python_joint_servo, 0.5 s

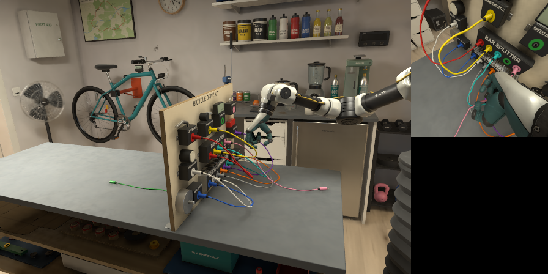R joints 17 58 99 68 -85 28, 455 -443 180, -20 37 -91, 95 -16 -27, 12, tips 17 28 106, 18 66 108, 6 43 74, -10 41 66, -21 39 60. Torso joints 413. Base. Camera 771 607 560, -9 -95 -29, -99 11 -5
arm.servo_j([0.290, 1.015, 1.731, 1.194, -1.478, 0.488])
arm.gripper.move(0.012)
arm.move_thumb(0.017, 0.028, 0.106)
arm.move_index(0.018, 0.066, 0.108)
arm.move_middle(0.006, 0.043, 0.074)
arm.move_ring(-0.010, 0.041, 0.066)
arm.move_little(-0.021, 0.039, 0.060)
torso.move(0.413)
base.move(0.000, 0.000, 0.000)

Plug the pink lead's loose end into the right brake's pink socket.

arm.servo_j([0.239, 1.075, 1.710, 1.445, -1.486, 0.114])
arm.move_thumb(0.018, 0.028, 0.106)
arm.move_ring(-0.010, 0.041, 0.065)
arm.move_little(-0.022, 0.039, 0.060)
